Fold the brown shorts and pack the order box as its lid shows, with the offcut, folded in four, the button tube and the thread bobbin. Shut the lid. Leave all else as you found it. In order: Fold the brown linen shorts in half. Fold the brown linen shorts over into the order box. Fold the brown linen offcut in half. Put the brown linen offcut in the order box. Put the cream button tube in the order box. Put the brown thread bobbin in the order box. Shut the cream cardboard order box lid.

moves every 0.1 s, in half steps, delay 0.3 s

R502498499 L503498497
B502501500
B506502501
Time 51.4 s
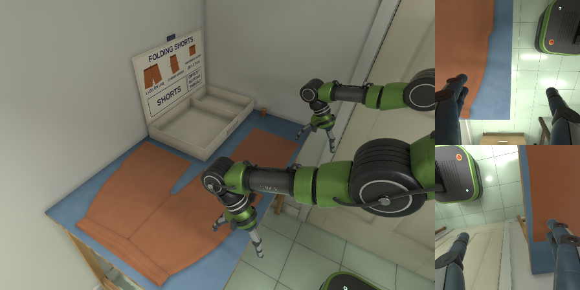C540 R608668460500600500419500559126t500425646i512574647m488574647e655581416 L518668349500600500581500441126t500575645i512426647m488426647e572573323

B512504501
B518506502
B524508503
L497500500 B530510504
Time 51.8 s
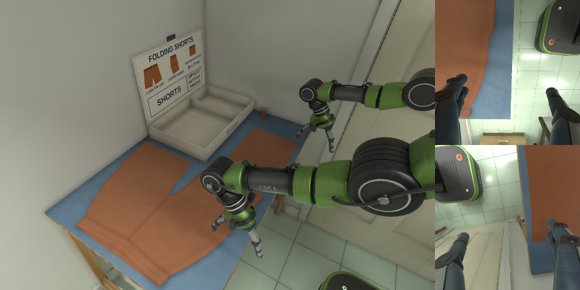C540 R606668460500600500419500559126t500425646i512574647m488574647e652581417 L516668349500600500581500441126t500575645i512426647m488426647e570573324

B535512504
B539514504
B543515505
L503498497 B546516506
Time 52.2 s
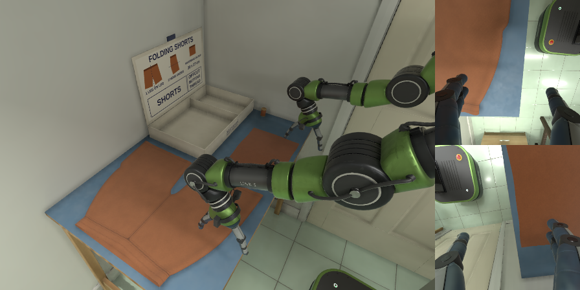C540 R592668464500600500419500558126t500425646i512574647m488574647e638581421 L503668352500600500581500442126t500575645i512426647m488426647e557572327

B549517506
B552518506
B554519506
B555519506
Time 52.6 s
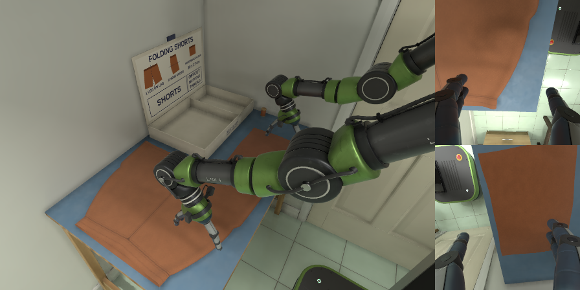C540 R570668468500600500418500557126t500425646i512574647m488574647e617581426 L483668355500600500582500443126t500575645i512426647m488426647e538573330

B554519506
B554518507
B553518507
B551518506
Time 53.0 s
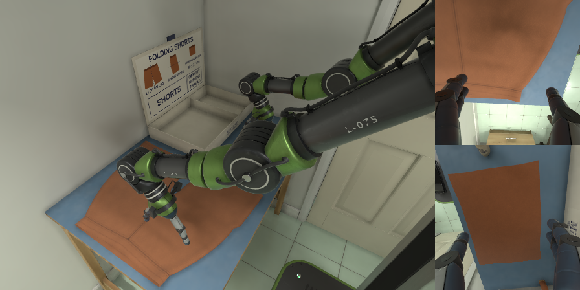C540 R544669473500600500417500555126t500425646i512574647m488574647e592581432 L459669359500600500583500445126t500575645i512426647m488426647e515573335

B548517505
B545515505
B541514505
B536513504
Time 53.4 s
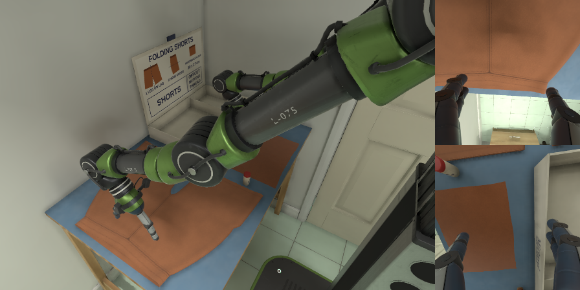C540 R519669478500600500416500554126t500425646i512574647m488574647e569581437 L437669361500600500584500446126t500575645i512426647m488426647e493573339

B531511504
B527509503
B521507503
B515505502
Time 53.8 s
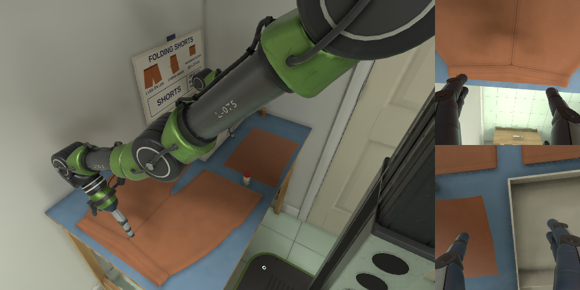C540 R501669481500600500415500553126t500425646i512574647m488574647e551582441 L420669363500600500585500447126t500575645i512426647m488426647e477573341

B509503501
hold
hold
hold
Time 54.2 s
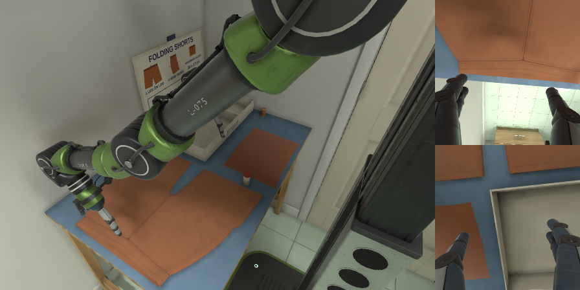C540 R493669482500600500415500552126t500425646i512574647m488574647e544582442 L413669364500600500585500448126t500575645i512426647m488426647e470573342

hold
hold
hold
R496498498500492500500t500506500i500494500m500494500 L500498500500508500500t500494500i500506500m500506500
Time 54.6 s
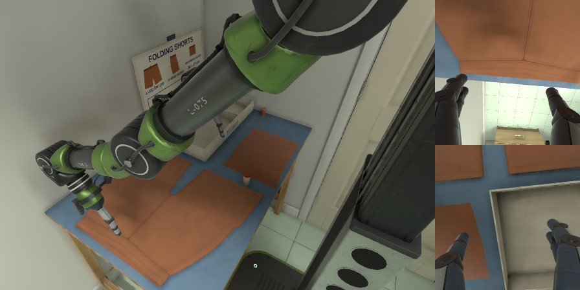C540 R494668482500600500415500552126t500425646i512574647m488574647e543581442 L413668364500600500585500448126t500575645i512426647m488426647e469573342

R494498495500486500500t500512500i500488500m500488500 L503498500500514500500t500488500i500512500m500512500
R493496493500480500500 L504496502500520500500t500488500i500512500m500512500
R490496493500476500500t500511499i500490499m500490499 L502496503500524500500t500489500i500511500m500511500
R487496492500472500500t500511500i500489500m500489500 L501496504500528500500t500489500i500511500m500511500
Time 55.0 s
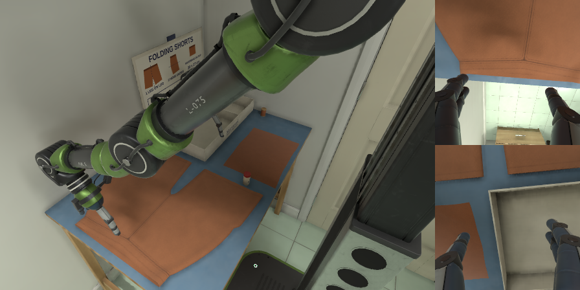C540 R493668482500600500413500550120t500431646i512568647m488568647e543581442 L413669364500600500584500445121t500570646i512432647m488432647e469573343

R485496493500470500500t500511500i500489500m500489500 L499496506500530500500t500489500i500511500m500511500
R483496493500470500500t500512500i500488500m500488500 L499496506500530500500t500489500i500511500m500511500
R483496493500468500500t500504500i500497500m500497500 L499496506500532500500t500498500i500501500m500501500
R481496491500466500500t500515500i500489500m500489500 L501496504500534500500t500487500i500510500m500510500
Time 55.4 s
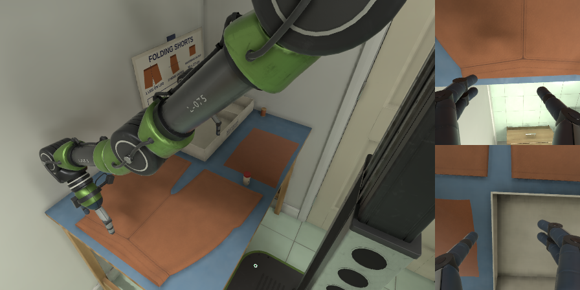C540 R490668481500600500407500536093t500445646i512554647m488554647e540580442 L413668365500600500574500433092t500556646i512446647m488446647e469573344

R483496490500464500500t500501500i500499500m500499500 L502496506500536500500t500496500i500504500m500504500
R480494490501462502500t500513499i500489500m500489500 L502496506501538502500t500489500i500509500m500509500
R479494491501460502500t500497500i500501500m500501500 L499494506500540503500t500502500i500500499m500500499
R479494491500460500500i500501500m500501500 L499496506498540501500i500499500m500499500
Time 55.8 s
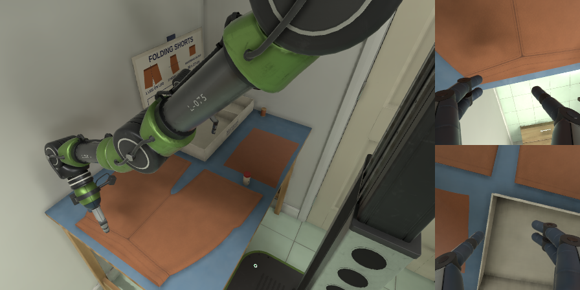C540 R487668480501600499402501517071t500456646i512545647m488545647e538579441 L412668366501600500560500420073t500545646i512454647m488454647e471573346

R479494491500460500500 L497496507498542501500
R477494489500458500500 L499496508500542500500
R476496490500456500500 L499496508500544500500
R475494489500454500500 L499496508500544500500
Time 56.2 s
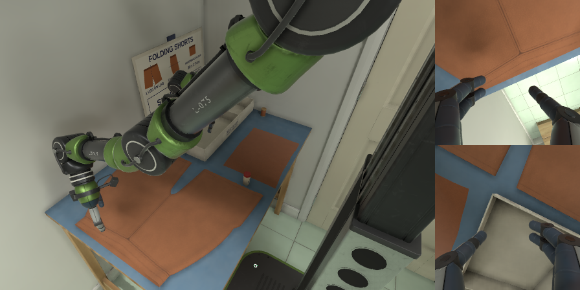C540 R483667478500600500400500495073t500454646i512545647m488545647e536578439 L411668367500600500540500408074t500546646i512455647m488455647e474575346

R475494489501454502500 L499496508500546500500
R476494488501454502500 L499496508500546500500
R476496488501454502500 L499496508500546500500
R475496489500454500500 L499496508500546500500
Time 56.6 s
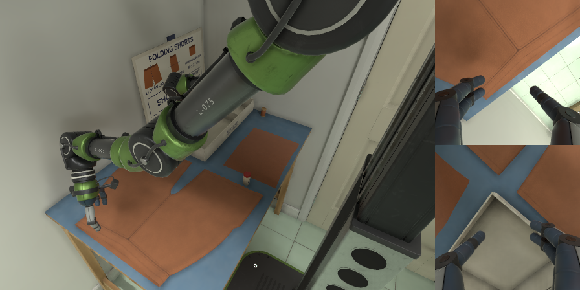C540 R478667477500600500405500469075t500454646i512545647m488545647e534578436 L411667369500600500516500401075t500547646i512454647m488454647e477577347

R473494490500452500500 L497494510501548502500
R473494490500452500500 L499496508501548502500
R473494487501452502500 L497496507501548502500
R473494487501452502500 L497496507500548500500
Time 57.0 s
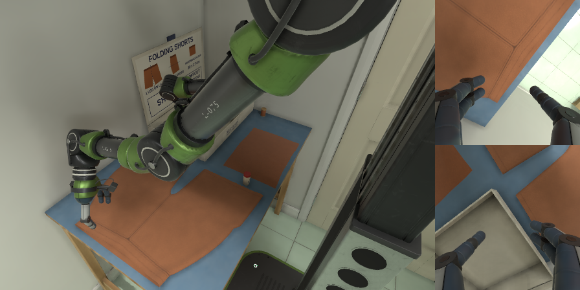C540 R474666475500600500417500445075t500454646i512545647m488545647e533578434 L410667371501600500488500401075t500547646i512454647m488454647e481580346

R475494489501452502500 L499496508500548500500
R475494489500452500500 L497496510498548501500
R475496489500452500500 L499498508501548502500
R475496489500452500500 L497496510501548502500
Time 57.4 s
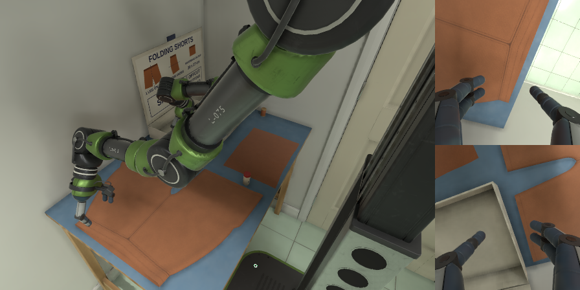C540 R469665473500600500435500424075t500454646i512545647m488545647e534579431 L409667372501600500461500408075t500547646i512454647m488454647e485583344

R475496489501452502500 L499496508501548502500
R475494489501454502500 L497496510500548500500
R475494489501454502500 L499496508500546500500
R476494490500454500500 L497496507500546500500
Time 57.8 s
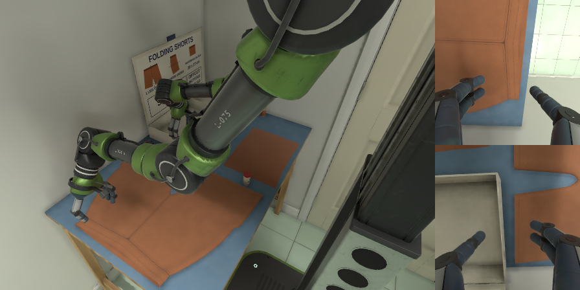C540 R464665472501600500459500409075t500454646i512545647m488545647e534580429 L408666374500600500437500422075t500547646i512454647m488454647e489585342

R476496490500456500500 L497496507501544502500
R476496490500456500500 L496496508501544502500
R477496489501458502500 L499498508501542502500
R477494489500458503500 L497496510501542502500
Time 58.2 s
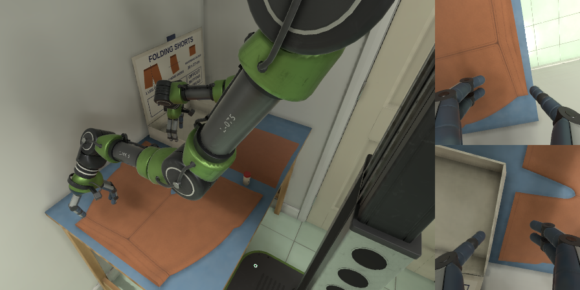C540 R460664470501600500484500401075t500454646i512545647m488545647e535581428 L408666375501600500419500441075t500547646i512454647m488454647e492587340

R479494491498460501500 L499496508500540500500
R480494492498460501500 L497496507500540500500
R480494492500462500500 L499498506500538500500
R481496491501464502500 L499498506501536502500
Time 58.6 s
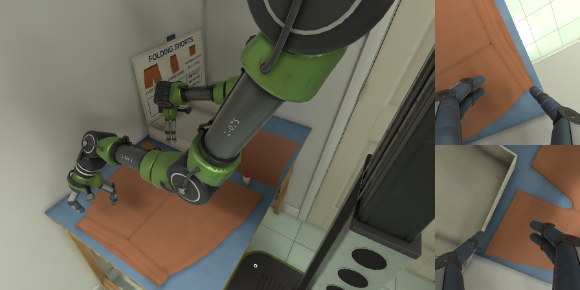C540 R455664469500600500509500400075t500454646i512545647m488545647e536582427 L407666377500600500407500463075t500547646i512454647m488454647e494588338

R481496491501466502500 L499496506501534502500
R483496493501468502500 L499496506500532500500
R483496493500468500500 L499496506500532500500
R485496493500470500500 L499498506500530500500
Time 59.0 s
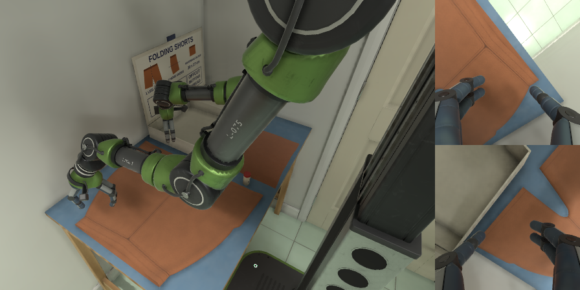C540 R452663467500600500530500405075t500454646i512545647m488545647e536582426 L406666378500600500401500484075t500547646i512454647m488454647e496589337

R486496495498472501500 L499498506500528500500
R488496494498476501500 L499498506500526500500
R489496495498478501500 L499496506501522502500
hold
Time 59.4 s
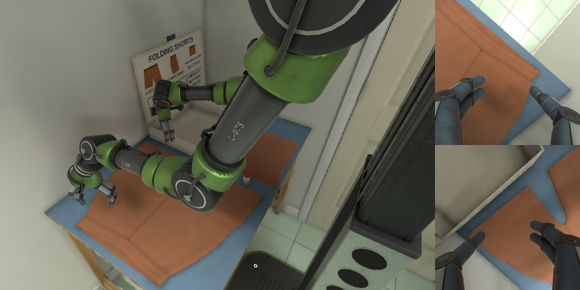C540 R449663466501600500546500411075t500454646i512545647m488545647e536582427 L406665379500600499400500501075t500547646i512454647m488454647e496589336

R497498500501492502500 L500496500501508502500
L502498499
hold
hold
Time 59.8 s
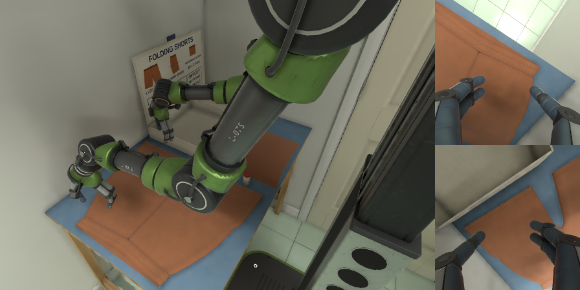C540 R447663466500600500555500416075t500454646i512545647m488545647e536582427 L406665380500600500401500511075t500547646i512454647m488454647e497590335

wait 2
R505498496 L504498499
R506496498 L506496498
hold
R504496499
hold
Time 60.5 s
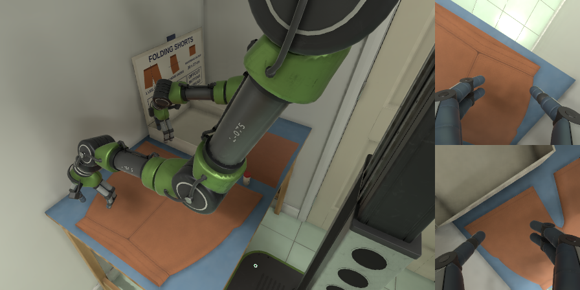C540 R447663466500600500555500416075t500454646i512545647m488545647e536582427 L406665380500600500401500512075t500547646i512454647m488454647e497590335

hold
hold
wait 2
Re497504502 Le495504504
Re498510501 Le497510502
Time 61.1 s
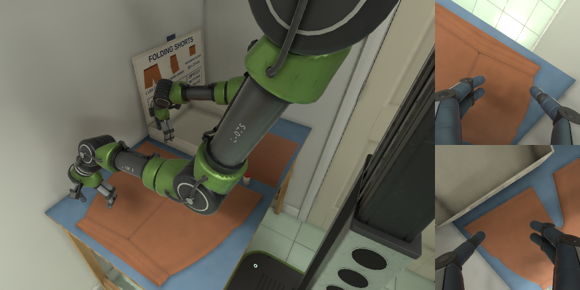C540 R447663466500600500555500416075t500454646i512545647m488545647e537582426 L406665380500600500401500512075t500547646i512454647m488454647e497590335

Re498516501 L503498500e498516501
Re500520500 Le498520501
Re500524500 Le498524501
Re503530500 Le500528500
R502496499e503534500 Le500532500
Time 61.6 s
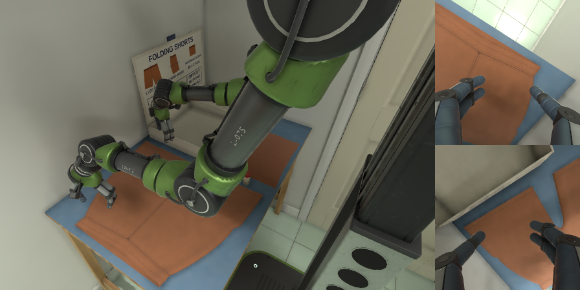C540 R447663466500600500555500416075t500454646i512545647m488545647e537585426 L406665380499600500401500512075t500547646i512454647m488454647e498592335

R502496499e503538500 Le500536500
Re500540500 L502496499e498538501
Re500542500 Le498542501
Re500546500 L502496499e498544501
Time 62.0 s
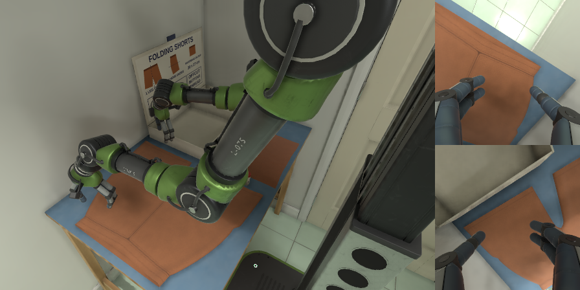C540 R447662466500600500555500416075t500454646i512545647m488545647e539591426 L406665380499600500401500512075t500547646i512454647m488454647e498598334

Re500548500 Le497548502
Re498550501 Le497550502
Re497550502 Le495550504
Re497550502 Le492550503
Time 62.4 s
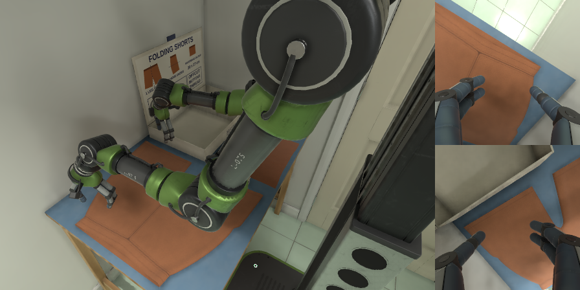C540 R447662466500600500555500416075t500454646i512545647m488545647e540598426 L406665380499600500401499512075t500547646i512454647m488454647e499605334

Re494550502 Le492550503
Re494550502 Le491550504
Re492550503 Le489550505
Re491548504 Le489550505
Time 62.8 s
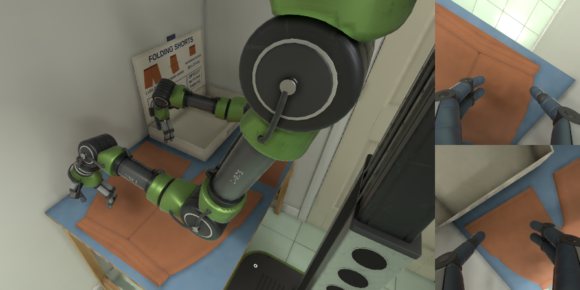C540 R447662466500600500555500416075t500454646i512545647m488545647e540607425 L406665380499600500401499512075t500547646i512454647m488454647e499614334

Re491548504 Le487548507
Re488546504 Le487548507
Re488546504 Le486548508
Re486546505 Le486548508
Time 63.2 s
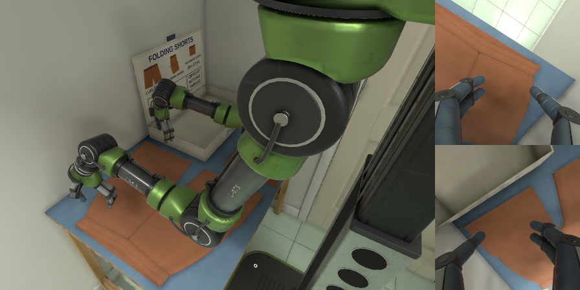C540 R447662466500600500555500416075t500454646i512545647m488545647e540616426 L406665380499600500401499512075t500547646i512454647m488454647e498622334

Re486546505 Le484548509
Re485546506 Le483546510
Re485544506 Le483546510
Re484544505 Le481544511
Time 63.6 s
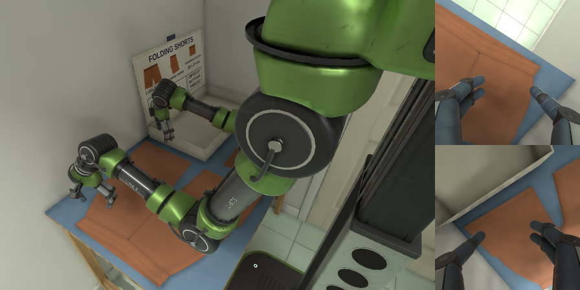C540 R447662466500600500555500416075t500454646i512545647m488545647e538624426 L406665380499600500401499512075t500547646i512454647m488454647e497631335

Re482542506 Le481544511
Re482542506 Le481544511
Re482542506 Le479544512
Re480542507 Le478544511
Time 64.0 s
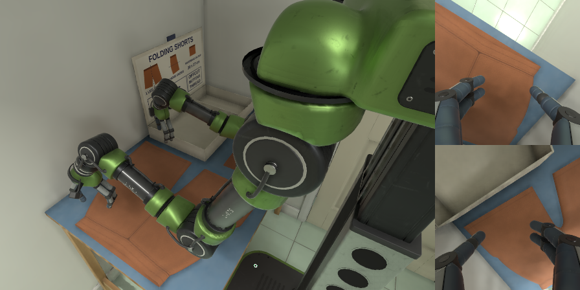C540 R447662466500600500555500416075t500454646i512545647m488545647e536632427 L406665380499600500401499512075t500547646i512454647m488454647e494639337

Re480540507 Le477544512
Re480540507 L503500500e477542512
Re480534507 Le478536511
R503500500e482528506 Le481530511
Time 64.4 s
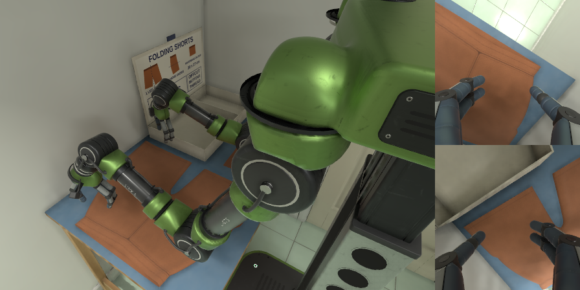C540 R447662466500600500555500416075t500454646i512545647m488545647e534639427 L406665380499600500401499512075t500547646i512454647m488454647e492646338

Re485522506 Le483524510
Re486520505 Le484520509
Re488516504 L502500499e486518508
R502500499 Le487514507
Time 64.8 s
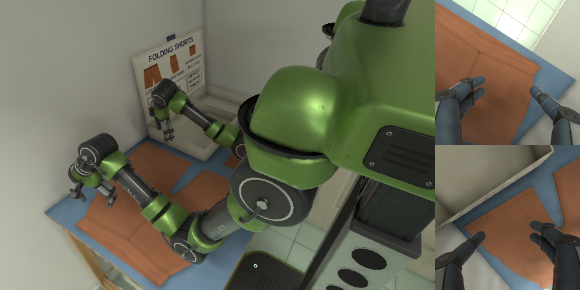C540 R447662466500600500555500416075t500454646i512545647m488545647e531645428 L406665380499600500401499512075t500547646i512454647m488454647e489652340

hold
Re492506503 Le491508504
hold
hold
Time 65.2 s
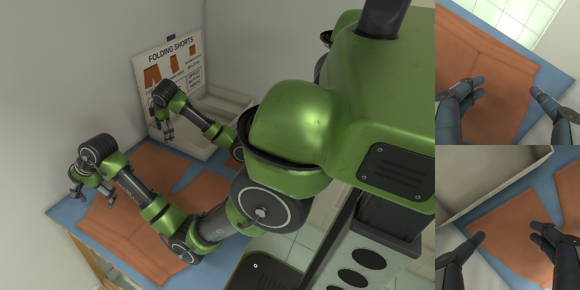C540 R447663466500600500555500416075t500454646i512545647m488545647e530648429 L406665380500600500401500512075t500547646i512454647m488454647e487655341

hold
hold
R484508509500502500500t500504500i500495500m500495500 L492508503502500499500t500496500i500505500m500505500
R465518520t500511500i500488500m500488500 L481516509t500489500i500511500m500511500
R446528532500506500500t500511500 L471526514500502500500i500512500m500512500
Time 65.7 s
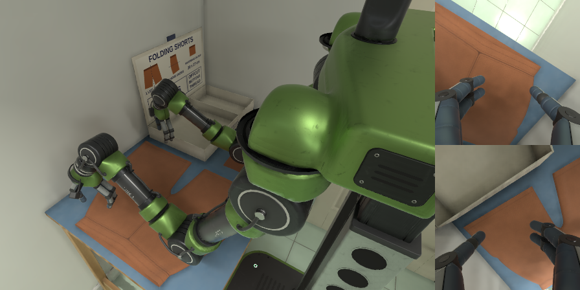C540 R447662466500600500555500416075t500454646i512545647m488545647e530648429 L406665380500600500401500512075t500547646i512454647m488454647e487656341

R435534537500506500500t500503499i500498499m500498499 L465532516t500498499i500502499m500502499
R429538539500506500500t500514497i500489498m500489498 L463536517500504500500t500487497i500511498m500511498
R429542539500506500500t500505499i500496499m500496499 L463538514t500496499i500503499m500503499
R435546537498506501500t500514497i500488498m500488498 L466542515t500484497i500512498m500512498
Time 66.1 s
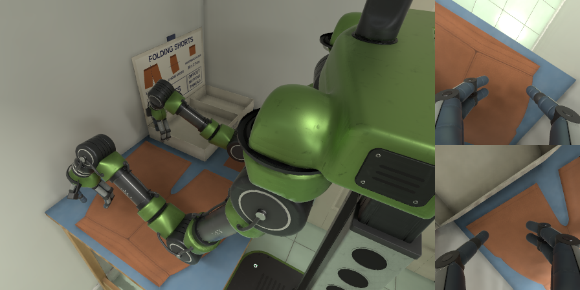C540 R441666469501600500553500415056t500463646i512536647m488536647e525644431 L403668381500600500401500512056t500538646i512464647m488464647e485655342

R442550532500506503500t500496501i500502501m500502501 L472546513500502500500t500503501i500499501m500499501
R450552529 L477546512501504502500t500504501
R457552526501504502500 L480546510
R464550521 L483546507
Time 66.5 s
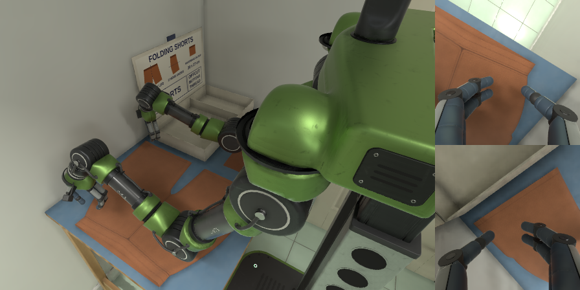C540 R429673476501600499550499414038t500473644i512528645m488528645e517635435 L396675384501600500401501514040t500528644i512471645m488471645e483653343

R469550518 L486546505500502500500
R475548513501502502500 L491544504i500499500m500499500
R481544511 L494540505
R489538508 L497534502
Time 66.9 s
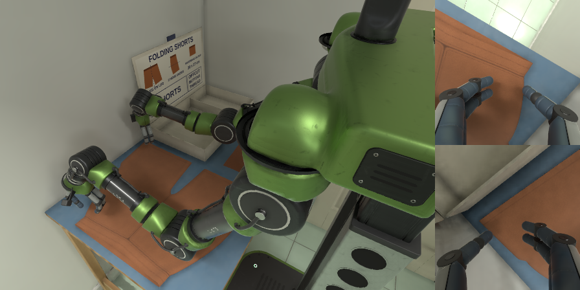C540 R422682480501600499548499412049t500466645i512533647m488533647e511628437 L393683386500600500401500515049t500534645i512468647m488468647e482653342

R494530505 L498528501
R500520503 L502518499
hold
L503502500
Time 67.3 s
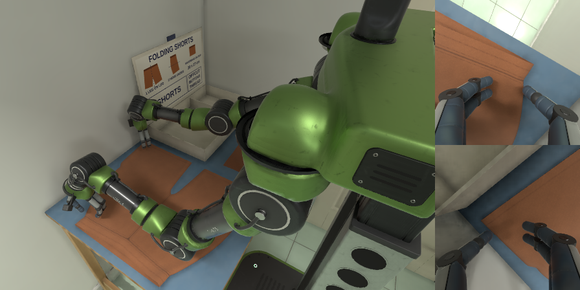C540 R418690482501600500548499412050t500466645i512533647m488533647e507621439 L391690386501600500401501516050t500534645i512467647m488467647e482653342

hold
hold
hold
hold
